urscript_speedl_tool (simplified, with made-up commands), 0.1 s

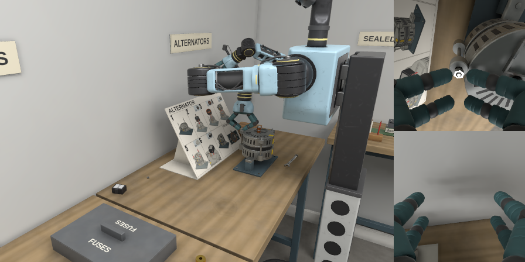R 108 235 1548, -62 61 50, 63 0 78, 87, tips 19 -52 131, 19 52 131, -19 52 131, -19 -52 131. L 189 424 1167, -4 99 -12, 95 0 -32, 14, tips 19 15 109, 19 -15 109, -19 -14 109, -19 14 109. Base. Camera 565, 0 34 94, 100 0 0

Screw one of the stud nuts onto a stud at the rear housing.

right: speedl(in_tool([0.000, 0.000, 0.000, 0.00, 0.00, 0.00]), a=5)
right: rq_move(57)
right: set_thumb([0.000, 0.000, 0.000])
right: set_index([0.000, 0.000, 0.000])
right: set_middle([0.000, 0.000, 0.000])
right: set_ring([0.000, 0.000, 0.000])
left: speedl(in_tool([0.008, 0.043, -0.003, -0.40, -0.05, -2.25]), a=5)
left: rq_move(224)
left: set_thumb([0.000, 0.000, 0.000])
left: set_index([0.000, 0.000, 0.000])
left: set_middle([0.000, 0.000, 0.000])
left: set_ring([0.000, 0.000, 0.000])
set_base([0.000, 0.000, 0.00])
